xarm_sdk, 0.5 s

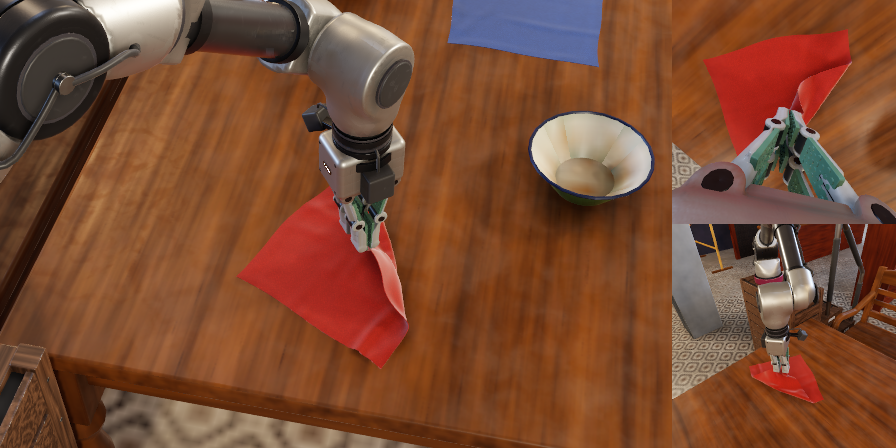R 660 502 834, 0 3 -100, 79 61 2, 2. Camera 797 -333 1789, -13 65 -75, 98 20 1
arm.set_servo_cartesian([660.1, 502.2, 834.1, 179.0, -1.3, 127.5])
arm.set_gripper_position(12)

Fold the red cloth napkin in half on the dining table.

arm.set_servo_cartesian([720.5, 519.9, 849.2, 178.7, -2.3, 96.4])
arm.set_gripper_position(0)
